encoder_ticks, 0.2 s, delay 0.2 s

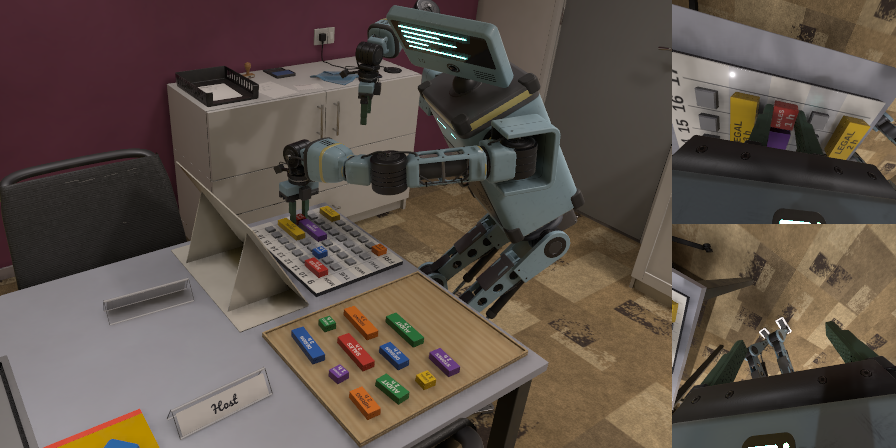R joints 33 125 10 136 123 -72 64, 335 -332 229, 0 1 -100, -35 -94 -1, 110. L joints 115 0 -93 54 86 -84 -11, 606 -11 31, -1 0 -100, -91 -41 1, 30. Torso joints 337. Base. Camera 839 1611 945, -18 -85 -50, -98 19 4
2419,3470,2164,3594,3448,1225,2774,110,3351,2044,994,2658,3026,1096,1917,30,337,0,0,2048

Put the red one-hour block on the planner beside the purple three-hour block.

2419,3470,2164,3594,3448,1225,2774,110,3351,2044,994,2659,3025,1095,1918,45,337,0,0,2048
